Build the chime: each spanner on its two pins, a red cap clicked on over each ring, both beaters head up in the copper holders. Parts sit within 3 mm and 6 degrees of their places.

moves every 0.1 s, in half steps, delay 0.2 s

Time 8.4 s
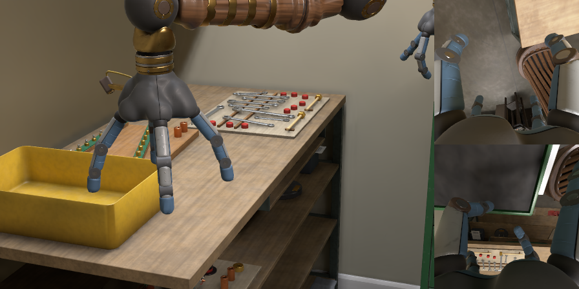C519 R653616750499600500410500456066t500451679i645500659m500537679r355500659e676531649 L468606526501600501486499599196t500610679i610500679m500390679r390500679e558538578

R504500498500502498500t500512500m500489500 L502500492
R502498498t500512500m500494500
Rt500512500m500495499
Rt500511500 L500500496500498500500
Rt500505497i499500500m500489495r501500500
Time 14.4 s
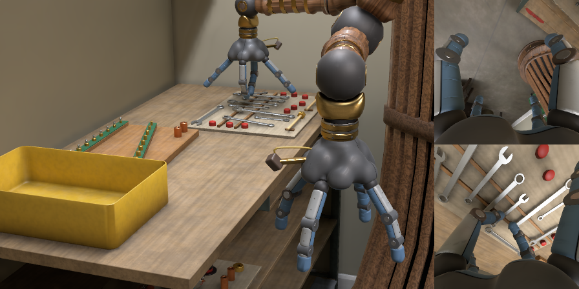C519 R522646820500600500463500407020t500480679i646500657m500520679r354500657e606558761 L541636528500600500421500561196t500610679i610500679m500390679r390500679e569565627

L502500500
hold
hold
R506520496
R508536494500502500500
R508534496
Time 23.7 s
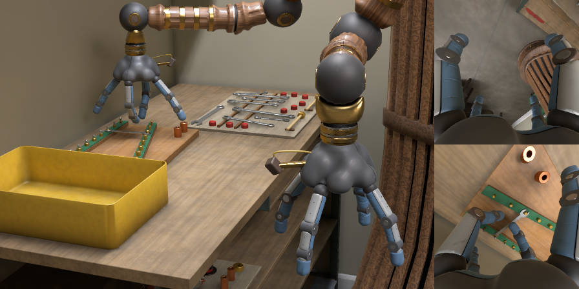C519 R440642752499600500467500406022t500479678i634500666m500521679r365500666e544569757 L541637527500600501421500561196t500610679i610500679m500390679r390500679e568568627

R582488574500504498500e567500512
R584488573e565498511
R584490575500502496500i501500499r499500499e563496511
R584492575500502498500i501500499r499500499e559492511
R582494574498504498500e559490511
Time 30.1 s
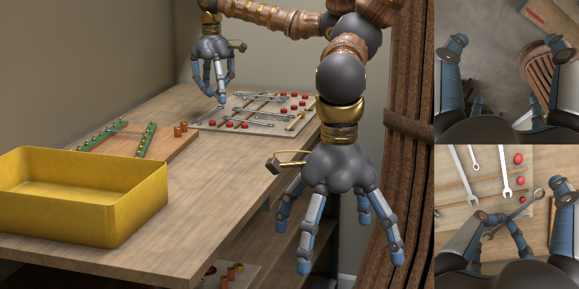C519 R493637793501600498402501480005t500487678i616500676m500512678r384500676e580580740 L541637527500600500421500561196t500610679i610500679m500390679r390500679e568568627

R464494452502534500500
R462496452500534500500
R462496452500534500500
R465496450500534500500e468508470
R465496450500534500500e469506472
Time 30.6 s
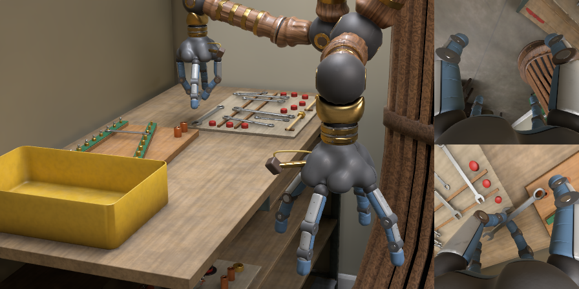C519 R481636779501600499402501517005t500487678i616500676m500512678r384500676e571584731 L541637527500600500421500561196t500610679i610500679m500390679r390500679e568568627

R463498450500534500500
R462498452502536500500
R463498450500536502500
R464498452500534502500
R464498452500534500500
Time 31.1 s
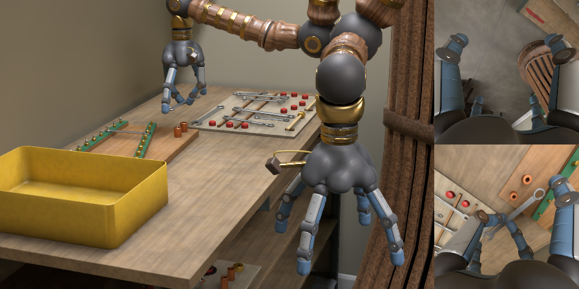C519 R470636765501600499413502550005t500487678i616500676m500512678r384500676e563585725 L541637527500600500421500561196t500610679i610500679m500390679r390500679e568568627

R464500454500536500500
R464500454500536502500
R464500452500534502500
R463500450500534502500
R463500450500536502500
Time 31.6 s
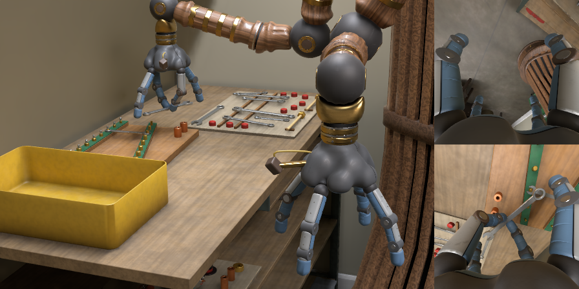C519 R460636752501600499435501576005t500487678i616500676m500512678r384500676e558585725 L541637527500600500421500561196t500610679i610500679m500390679r390500679e568568627

R463500448500536502500e470496502
R461500448500534502500t500518488m500476484e468496504
R461502448500534502500e466494508
R463504450500536502500e466492508
R463502450500536502500e465488516
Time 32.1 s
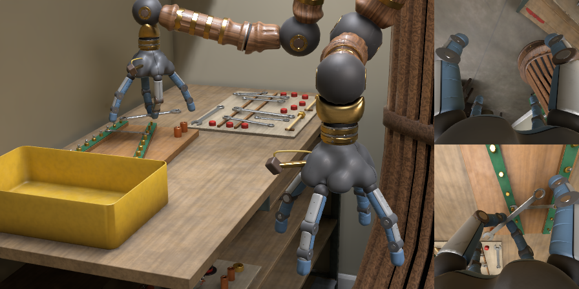C519 R448637738500600499464501593005t500487678i616500676m500512678r384500676e551583726 L541637527500600500421500561196t500610679i610500679m500390679r390500679e568568627

R463502450500534502500e462482530
R462502452500534502500e460478538
R464504452500536502500e456476538
R464504452500536502500e452474534
R468504456500534502500e455476526
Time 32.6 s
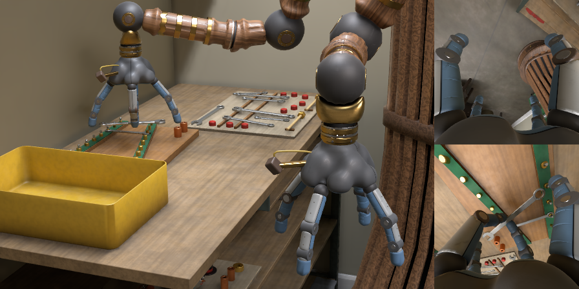C519 R438639726500600500495500600005t500487678i616500676m500512678r384500676e541579732 L541637527500600500421500561196t500610679i610500679m500390679r390500679e568568627

R474504463500530502500e459480518
R479506471498524502500e465482516
R483508479498518502500e471482517
R491512485e477484513
R497514490e483488509
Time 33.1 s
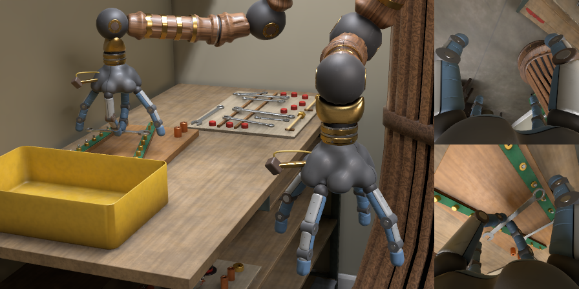C519 R428641713500600500529500596005t500487678i616500676m500512678r384500676e529574739 L541637527500600500421500561196t500610679i610500679m500390679r390500679e568568627

R500508496e490494505
hold
hold
hold
hold
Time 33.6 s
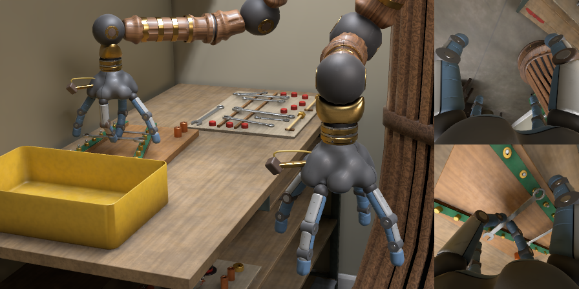C519 R426645711499600500532500595005t500487677i616500676m500512678r384500676e527571741 L541637527500600500421500561196t500610679i610500679m500390679r390500679e568568627

hold
R502496500500502500500
hold
hold
R502508500
R500518500500502500500
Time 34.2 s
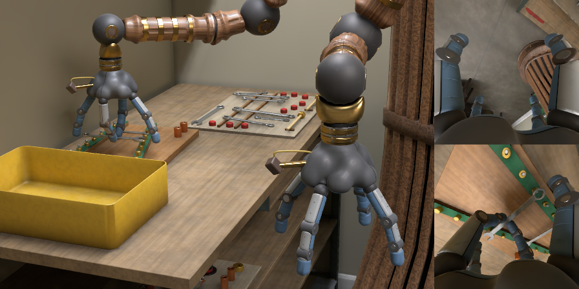C519 R426644711499600500533500595005t500487677i616500676m500512678r384500676e527571741 L541637527500600500421500561196t500610679i610500679m500390679r390500679e568568627

R500520500
R500516500
R502514500500500500500
R504510498
R504504500
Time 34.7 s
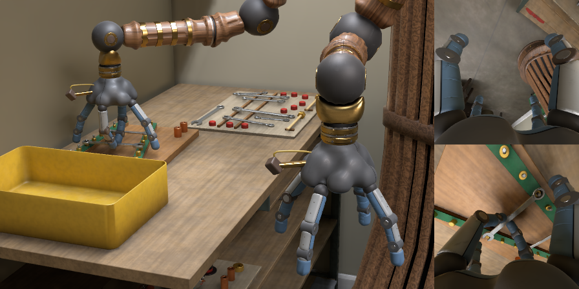C519 R425650711500600500534500594005t500487677i616500676m500512678r384500676e526571740 L541637527500600500421500561196t500610679i610500679m500390679r390500679e568568627

hold
hold
hold
R502498498t500510495m500487493
R502500498t500499500m500499500
Rm500501500
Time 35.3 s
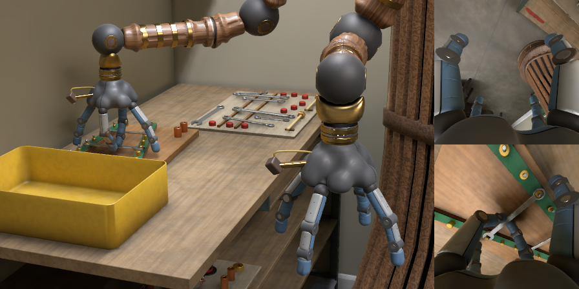C519 R425651711500600500533500594005t500487677i616500676m500512678r384500676e526571740 L541637527500600500421500561196t500610679i610500679m500390679r390500679e568568627

Rt500499499m500501499
Rt500499499m500502499
R502494500t500498499m500502499
R504474500t500494500i512500494m500507500r488500494
R510454505500498500500t500495501i517500491m500506501r483500491
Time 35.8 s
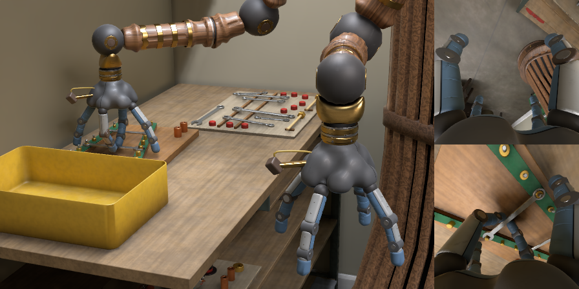C519 R425651711500600500534500594010t500485678i616500676m500515678r384500676e526571740 L541637527500600500421500561196t500610679i610500679m500390679r390500679e568568627

R519458513500488500500i521500487r483500490
R529472522500476500500t500499501i518500488r484500489
R538484530500468500500i512500491r487500490
R544490534498466500500i507500494r490500492
R546492536498466498500i502500498
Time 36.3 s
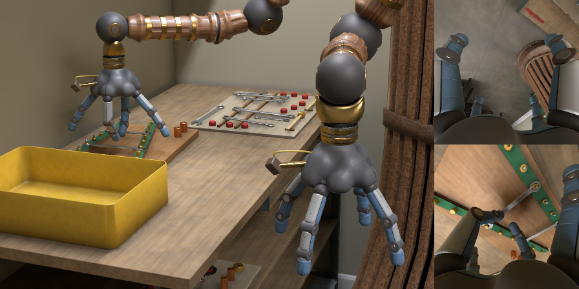C519 R429643714499600500524500597022t500479678i638500664m500521679r365500666e530572743 L541637527500600500421500561196t500610679i610500679m500390679r390500679e568568627

R546492536500464498500i505500496
R544492536500464498500i505500496r498500499
R544492536500464500500i504500496
R544492538500466500500
R546492536498466498500i502500498
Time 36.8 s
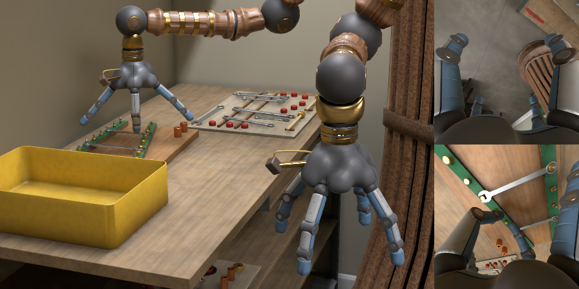C519 R440641724499600499490501599022t500479679i644500659m500521679r355500658e542572751 L541637527500600500421500561196t500610679i610500679m500390679r390500679e568568627

R546492534498464498500i503500497
R544492536500464498500
R544494536500466498500i505500496
R544494536498466500500
R544494536498464500500i503500497
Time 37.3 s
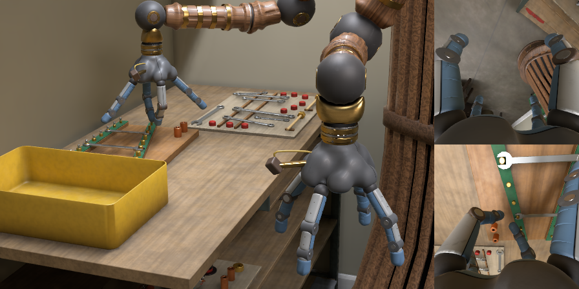C519 R452640734500600498456501590022t500479679i642500661m500521679r354500657e554569761 L541637527500600500421500561196t500610679i610500679m500390679r390500679e568568627

R544494536498464498500e530468544
R544494536498466498500e530466544
R546494536498466500500e534466540
R546496536500464500500
R546496538500464500500
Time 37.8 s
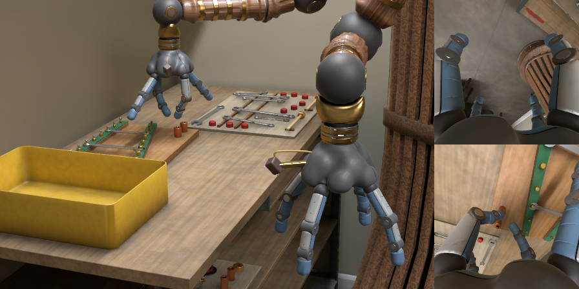C519 R464638745500600497429502570022t500479679i646500657m500521679r354500657e565561772 L541637527500600500421500561196t500610679i610500679m500390679r390500679e568568627

R546496536498466500500
R546496536498466500500
R544498536498464498500
R544498536500464498500e533476518
R544498536500466500500e542490504
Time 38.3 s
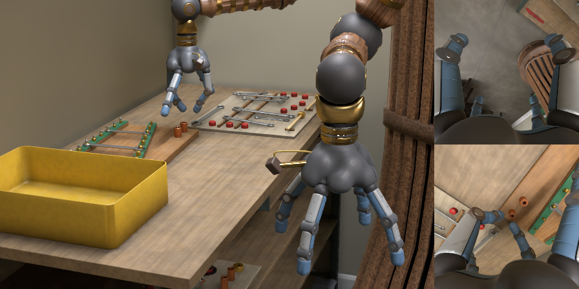C519 R476638755501600497409502541022t500479679i646500657m500521679r354500657e576551782 L541637527500600500421500561196t500610679i610500679m500390679r390500679e568568627

R546500536498466500500e546498494
R546498536498464500500e544498492
R546500536500464500500e543500488
R546500536500466500500e541498490
R544502536500466500500e539498490
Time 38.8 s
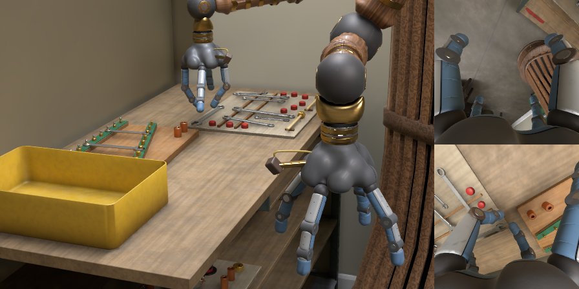C519 R488638765502600496400502508022t500479679i646500657m500521679r354500657e588547783 L541637527500600500421500561196t500610679i610500679m500390679r390500679e568568627

R544502536500464500500e539500488
R544502534500464500500e537500486
R544502534500464500500e535500486
R544502536500466500500e533500484
R544502536500466500500e533508478
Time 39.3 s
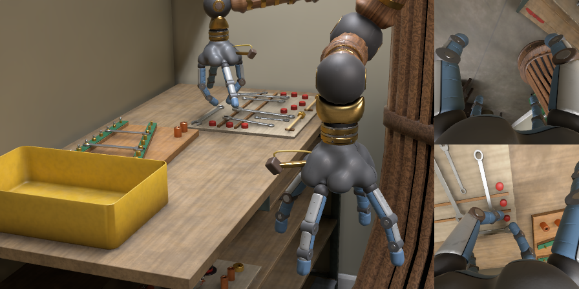C519 R500639776503600496404502473022t500479679i646500657m500521679r354500657e600547780 L541637527500600500421500561196t500610679i610500679m500390679r390500679e568568627

R544502534500464500500e531512474
R546504534500464500500e529504479
R546504536500464500500e527500483
R546504536500464500500e527498485
R544504536500466500500e525502483
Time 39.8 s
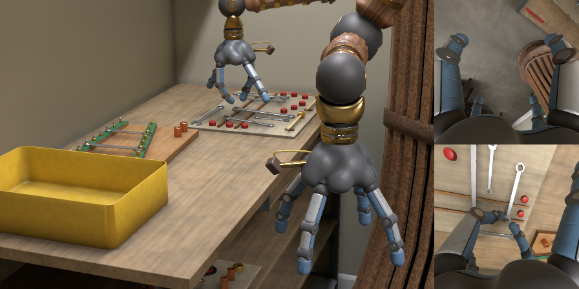C519 R511640785503600497417501445022t500479679i646500657m500521679r354500657e610548774 L541637527500600500421500561196t500610679i610500679m500390679r390500679e568568627

R544504536500466500500e523500485
R544504534498464500500e521502483
R540504532500466500500e518496491
R535506526500470500500e514498493
R529508522500476500500e509508484
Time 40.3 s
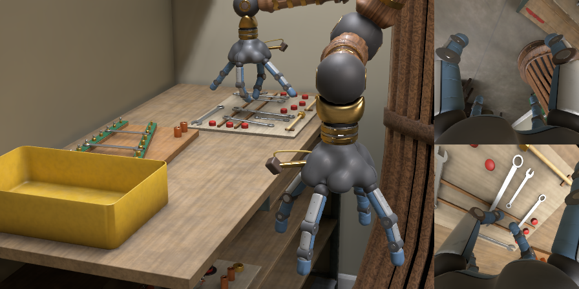C519 R524642796504600497443500418022t500479679i646500657m500521679r354500657e618547769 L541637527500600500421500561196t500610679i610500679m500390679r390500679e568568627

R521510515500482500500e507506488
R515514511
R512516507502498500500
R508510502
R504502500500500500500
